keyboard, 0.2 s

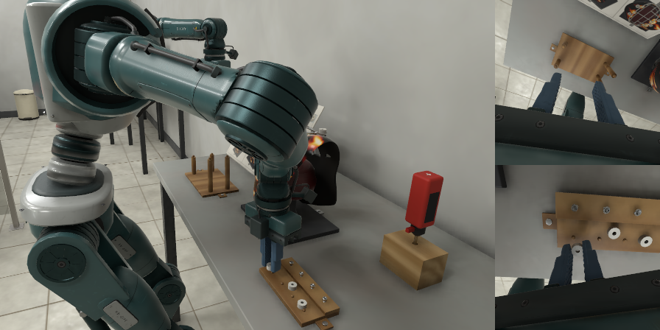R 56 447 633, 2 100 0, 66 -1 -75, 16. L -97 218 1177, 1 100 0, 59 0 -81, 46. Base. Camera 489, 1 35 94, 100 -2 0

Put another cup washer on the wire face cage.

R> d2 r43 w4 e2 x16
